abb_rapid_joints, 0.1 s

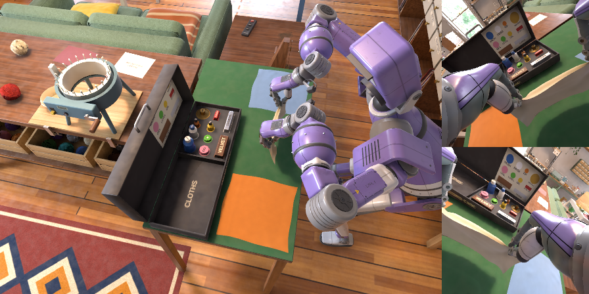R joints 139 45 -83 136 -110 96 -86, 450 -92 154, 2 4 -100, 100 -8 1, 0, tips 16 33 124, 21 45 124, 4 42 123, -12 47 122. L joints -27 133 81 134 73 -78 86, 463 86 154, 1 -5 -100, -100 7 -1, 0, tips 15 -37 123, 22 -47 125, 3 -45 124, -12 -47 122. Torso joints 270. Base. Camera 483 732 1096, 13 -53 -84, -98 -18 -4
T_ROB_R: MoveAbsJ [139.2,45.1,-83.1,136.3,-109.6,95.9,-85.7], vmax, fine, tool0;
T_ROB_R: g_MoveTo 0.0;
T_ROB_R: Set_thumb [15.8,32.5,123.5];
T_ROB_R: Set_index [21.2,44.9,123.8];
T_ROB_R: Set_middle [4.1,42.1,123.2];
T_ROB_R: Set_ring [-12.2,46.8,121.9];
T_ROB_L: MoveAbsJ [-27.3,132.7,81.3,133.8,73.3,-78.4,86.3], vmax, fine, tool0;
T_ROB_L: g_MoveTo 0.0;
T_ROB_L: Set_thumb [15.2,-36.9,123.0];
T_ROB_L: Set_index [21.5,-46.9,124.5];
T_ROB_L: Set_middle [3.5,-45.2,123.6];
T_ROB_L: Set_ring [-12.3,-46.8,121.7];
Set_torso [269.9];
Set_base [0.0,0.0,0.0];

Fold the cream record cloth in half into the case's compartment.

T_ROB_R: MoveAbsJ [139.2,44.6,-83.2,135.9,-109.7,96.1,-85.6], vmax, fine, tool0;
T_ROB_R: Set_thumb [19.7,66.6,107.4];
T_ROB_R: Set_index [17.8,26.4,113.0];
T_ROB_R: Set_middle [5.3,36.2,119.7];
T_ROB_L: MoveAbsJ [-27.5,132.2,81.2,133.7,73.2,-78.1,85.9], vmax, fine, tool0;
T_ROB_L: Set_thumb [19.1,-68.7,107.1];
T_ROB_L: Set_index [18.0,-27.3,114.3];
T_ROB_L: Set_middle [4.9,-39.0,119.7];
T_ROB_L: Set_ring [-12.3,-47.0,121.8];
Set_base [3.8,5.8,0.0];
